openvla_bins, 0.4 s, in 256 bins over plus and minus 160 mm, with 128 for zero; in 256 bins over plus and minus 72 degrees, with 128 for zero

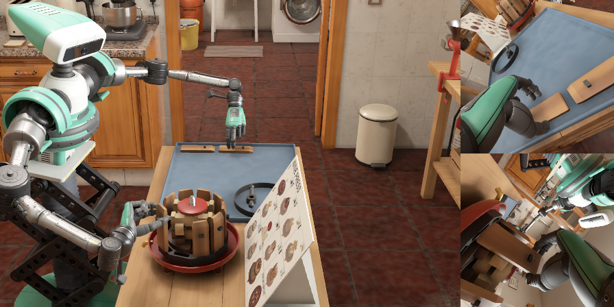R -190 162 1522, 81 -27 52, -59 -37 72, 39, tips 16 17 124, 24 71 126, 7 71 126, -10 43 55, -22 42 50. L 5 -45 2223, 1 90 44, 4 -44 90, 50, tips 15 -14 124, 24 -79 125, 6 -80 126, -10 -40 66, -22 -39 59. Base. Camera 1030, 0 -89 -46

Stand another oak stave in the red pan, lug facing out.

132 127 134 130 129 125 62 128 128 128 128 128 128 128 128 128 128 128 128 128 128 128 128 132 128 128 130 130 134 128 128 128 128 128 128 128 128 128 128 128 128 128 128 128 128 128 128
